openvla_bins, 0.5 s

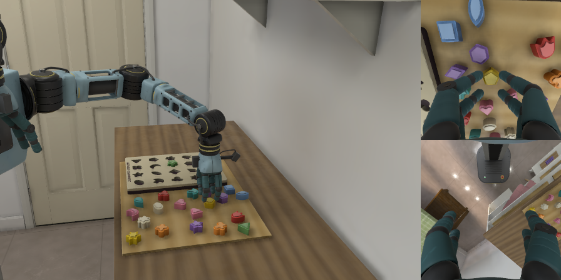R -391 29 725, -2 93 36, 48 -30 82, 112, tips 19 -66 131, 19 66 131, -19 66 131, -19 -66 131. L -5 159 1155, -2 93 36, 24 35 -90, 25, tips 19 21 132, 19 -20 131, -19 -20 131, -19 20 131. Base. Camera 1513, 2 -93 -36

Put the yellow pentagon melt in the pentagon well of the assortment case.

128 128 128 128 128 128 255 128 128 128 128 128 128 128 128 128 128 128 128 128 141 133 128 132 130 58 128 128 128 128 128 128 128 128 128 128 128 128 128 128 128
